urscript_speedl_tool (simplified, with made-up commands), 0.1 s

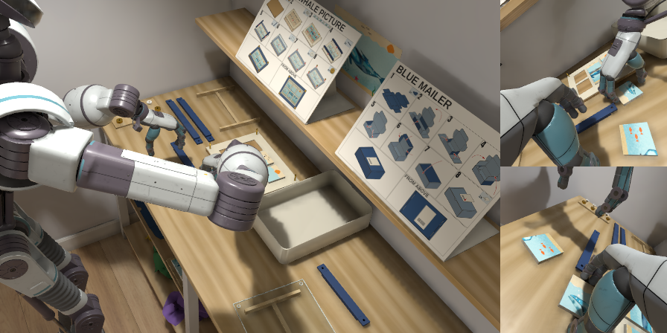R -56 1316 1304, -1 100 -1, -52 0 85, 82, tips 21 7 153, 33 109 155, 9 109 155. L -230 1205 1370, 0 100 0, -86 0 -51, 82, tips 21 -7 153, 33 -109 154, 9 -109 154. Base. Camera 1342, 4 68 73, 100 -5 0

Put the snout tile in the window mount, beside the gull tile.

right: speedl(in_tool([0.002, -0.036, -0.003, 0.00, 0.00, 0.00]), a=5)
right: rq_move(80)
right: set_thumb([0.000, 0.000, 0.000])
right: set_index([0.000, 0.000, 0.000])
right: set_middle([0.000, 0.000, 0.000])
left: speedl(in_tool([0.000, 0.000, 0.000, 0.00, 0.00, 0.00]), a=5)
left: rq_move(78)
left: set_thumb([0.000, 0.000, 0.000])
left: set_index([0.000, 0.000, 0.000])
left: set_middle([0.000, 0.000, 0.000])
set_base([0.000, 0.000, 0.00])
